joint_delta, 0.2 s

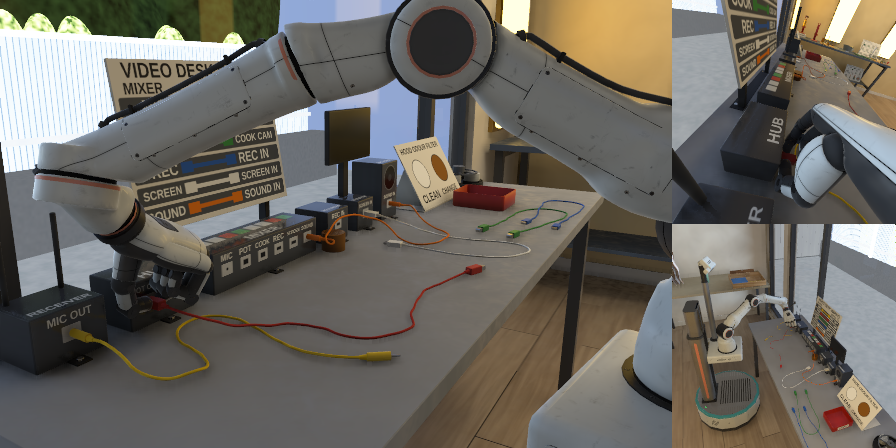R joints -36 53 62 -72 95 117, 731 275 31, 34 -3 -94, 3 -100 4, 1, tips 20 51 153, 26 82 157, 9 64 89, -14 61 79, -31 60 72. Torso joints 394. Base. Camera -25 703 372, 65 -72 -25, -74 -67 0

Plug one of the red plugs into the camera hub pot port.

R498496507501501502499t506516493i503483491m500500500r500501500l500500500 B500500500
